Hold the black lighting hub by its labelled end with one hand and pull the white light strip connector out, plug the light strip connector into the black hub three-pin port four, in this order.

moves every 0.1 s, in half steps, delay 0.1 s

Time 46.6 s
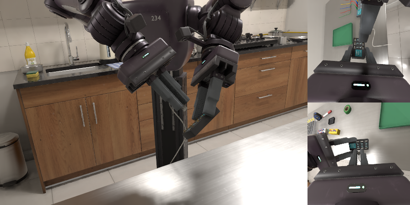C519 R512539359562572470427540444009e433479450 L519544356467571438472556578039e595455439

L489486505e502510493
L494492506e498506492
Le496502495
hold
L499498502
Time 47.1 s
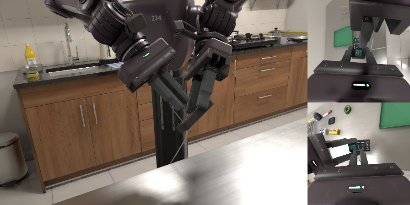C519 R512539359562572470427540444009e433479450 L517541357467571438472556578039e596457438

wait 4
L499498502
hold
hold
R499500504 L499498502
hold
R503502503500502500500 L499498502
R504506501
R504506501
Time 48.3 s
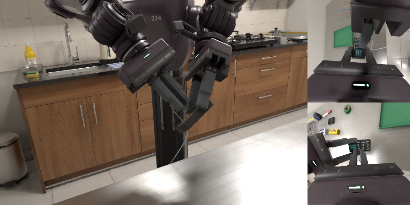C519 R512539359562572469427540445009e433479450 L517541356467571438472556578039e596457438

R502504501
R504504501
R504506501
R506506500 L497496503498500501500
R506508500
